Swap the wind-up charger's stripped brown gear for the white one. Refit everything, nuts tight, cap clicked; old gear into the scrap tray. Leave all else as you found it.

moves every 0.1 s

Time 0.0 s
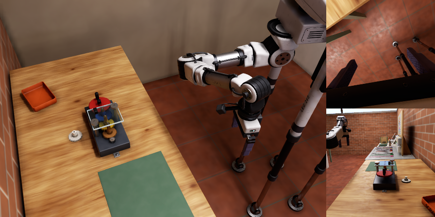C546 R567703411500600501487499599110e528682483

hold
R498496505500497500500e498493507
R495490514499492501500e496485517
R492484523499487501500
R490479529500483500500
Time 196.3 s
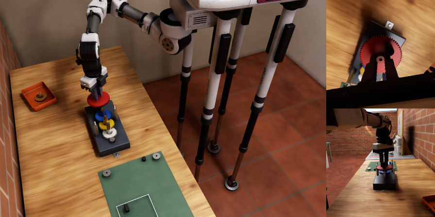C546 R434719478500600500549500587017e438657568

hold
hold
hold
R500501499
R500503499
R500504500
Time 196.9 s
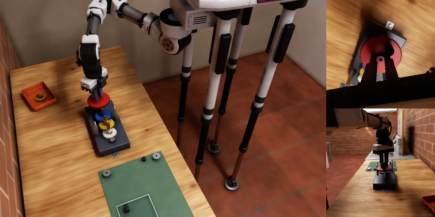C546 R434720477500600500549500587017e438658568

R500505500
R500506500
R501506500
R500506500
R500505500
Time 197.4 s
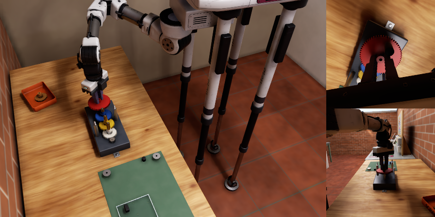C546 R434723477500600500549500587017e438660568

R500505500
R500506500e500499500
R500506500
R500506500
R500505500
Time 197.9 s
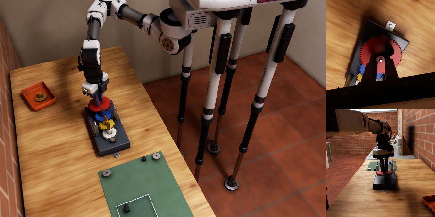C546 R434726478500600500549500587017e437660567

R500505500
R500503500
hold
hold
R500500500500500500511
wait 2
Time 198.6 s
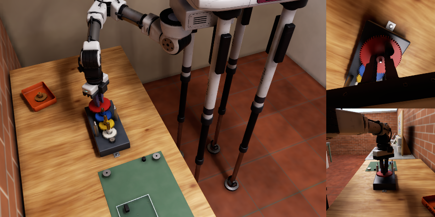C546 R434727478500600500549500587022e437661567

hold
hold
hold
R500490500
R500473500
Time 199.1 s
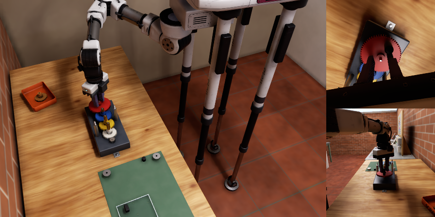C546 R434725477500600500549500587028e437660567

R505464494500499500497
R514468484501498500500e495481483
R524479472501497500500e489483470
R531490464500497499500e486486461
R534498460500497499500e484492454
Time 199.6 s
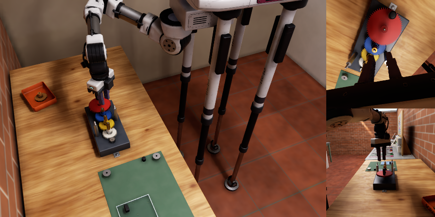C546 R445713465500600500546500589025e434652557

R535502459500497500500e485493449
R535507459499497500500
R535511459499496500500
R534516461500496499500
R533519461500497499500
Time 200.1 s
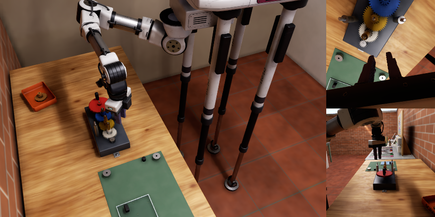C546 R463718444500600501540499592025e428651529

R533521462499497500500e499506446
R533520462499497500500e503504446
R532520462499497500500
R531522463499497500500
R526523470499497500500
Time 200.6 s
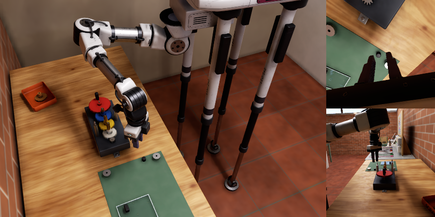C546 R479729424500600500535500594025e429655500

R517523480500497500500
R508518490
R503509497
hold
hold
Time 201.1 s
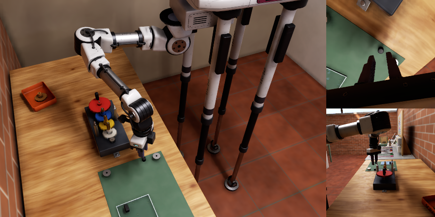C546 R483735421500600501533500594025e431660492

hold
R500514499e499505499
R500528499e499512496
R500530500e499514496
R500522500e498511499
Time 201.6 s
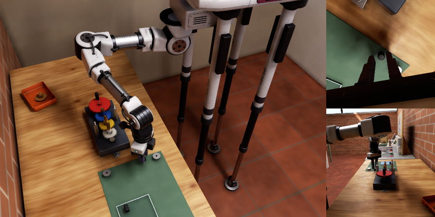C546 R483744421500600500533500594025e431664491

R500512500e498507501
Re500503499
hold
R500499500499500500475
hold
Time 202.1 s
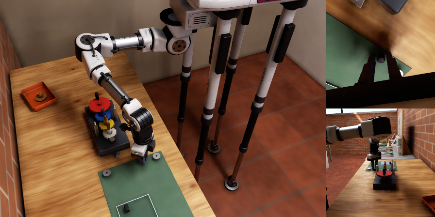C546 R483747421500600500533500594025e431666490

R500500500
hold
hold
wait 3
R497486503
R493472508501501500500e497483514
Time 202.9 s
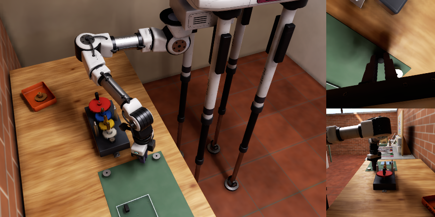C546 R483747421500600500533500594015e430665491

R484465519501502500500e494477529
R476466528500503500500e492479542
R471468534500503500500e492481551
R469470536501503500500e495482553
R469472536501504500500e499484552
